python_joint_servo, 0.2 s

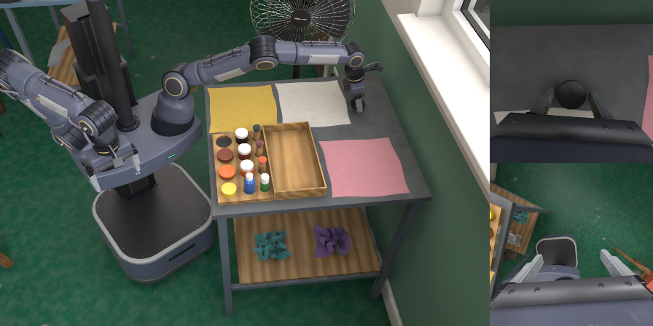R joints -11 7 7 91 -20 88 20, 396 -203 217, 0 0 -100, 0 -100 0, 110. L joints 31 49 -49 41 28 68 -10, 460 719 30, 15 20 -97, 79 -61 0, 66. Torso joints 381. Base. Camera 1276 -413 1238, -52 39 -76, 60 80 -1
right.servo_j([-0.187, 0.122, 0.126, 1.594, -0.347, 1.541, 0.343])
right.gripper.move(0.110)
left.servo_j([0.546, 0.862, -0.860, 0.719, 0.497, 1.181, -0.177])
left.gripper.move(0.066)
torso.move(0.381)
base.move(0.000, 0.000, 0.000)

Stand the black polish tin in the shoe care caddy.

left.servo_j([0.548, 0.867, -0.858, 0.719, 0.498, 1.175, -0.177])
